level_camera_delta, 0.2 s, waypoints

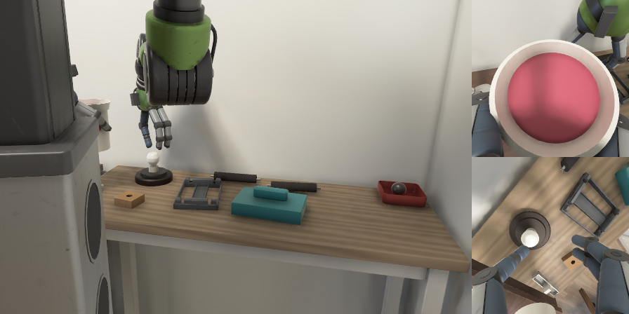R -207 254 958, 14 98 -14, 61 -20 -77, 67, tips 0 -42 145, 12 41 146, -12 42 147. L -353 196 906, 37 69 63, 87 -1 -50, 81, tips 0 50 145, 12 -46 147, -12 -50 146. Base. Camera 369, 1 29 96, 100 -2 0

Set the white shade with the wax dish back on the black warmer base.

R533496442524500513503t500499500i500502500m500500500 L549498529500500500485t500476498i500517498m500521499 B500500500
